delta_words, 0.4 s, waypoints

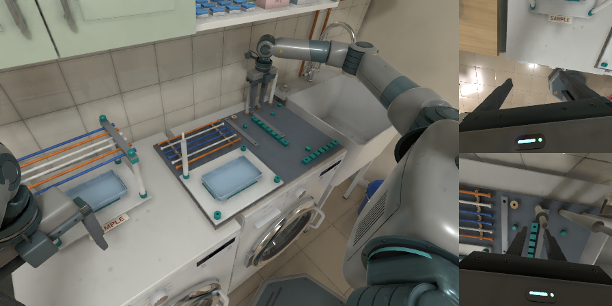R 169 629 977, 0 100 0, 80 0 60, 44. L -252 471 163, 0 100 0, 58 0 82, 128. Base. Camera 736, 5 70 71, 100 -7 0

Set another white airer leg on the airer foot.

R left 33 away 45 tipaway 0 L right 0 B500500500
